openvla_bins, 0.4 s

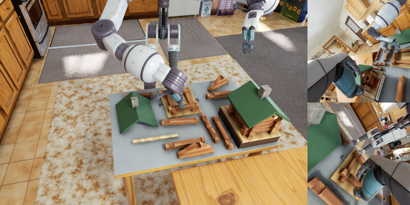R 140 0 1070, 42 67 61, -15 -61 78, 33, tips 21 32 153, 30 85 155, 6 85 155. L 455 -266 1009, 12 90 42, 42 -43 80, 36, tips 21 -29 154, 30 -86 154, 6 -86 154. Base. Camera 823, 0 -72 -69

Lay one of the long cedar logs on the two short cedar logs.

127 162 97 129 134 150 70 128 128 129 128 128 128 128 127 128 128 128 128 128 128 128 78 128 128 128 128 128 128 128 128 128 128 128 128
